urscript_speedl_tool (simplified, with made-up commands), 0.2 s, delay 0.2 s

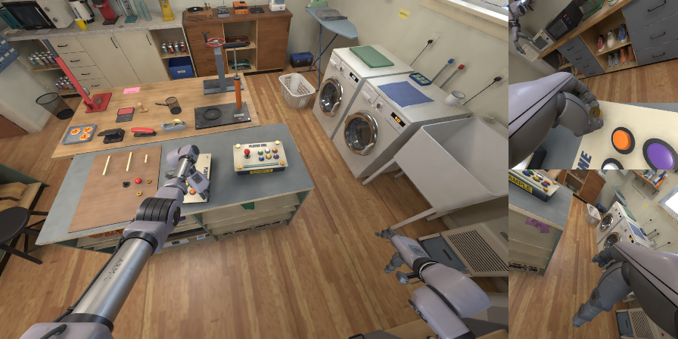R 459 661 81, 0 100 0, 20 0 98, 96, tips 15 -12 123, 26 105 124, 5 106 125, -16 106 122, -40 102 103. L -260 781 354, 0 100 0, -74 0 68, 19, tips 16 -30 124, 22 -64 125, 5 -64 125, -12 -43 56, -28 -40 51. Base. Head 11 57. Camera 855, 0 84 54, 100 0 0

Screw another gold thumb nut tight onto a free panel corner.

right: speedl(in_tool([0.000, 0.000, 0.000, 0.00, 0.00, 0.00]), a=5)
right: rq_move(0)
right: set_thumb([0.000, 0.000, 0.000])
right: set_index([0.000, 0.000, 0.000])
right: set_middle([0.000, 0.000, 0.000])
right: set_ring([0.000, 0.000, 0.000])
right: set_little([0.000, 0.000, 0.000])
left: speedl(in_tool([-0.002, 0.002, 0.004, -0.01, 0.00, -1.34]), a=5)
left: rq_move(197)
left: set_thumb([-0.001, 0.009, -0.003])
left: set_index([0.001, -0.008, 0.001])
left: set_middle([0.000, -0.006, 0.001])
left: set_ring([0.000, 0.000, 0.000])
left: set_little([0.000, 0.000, 0.000])
set_base([0.000, 0.000, 0.00])
set_head([0.00, 0.00])
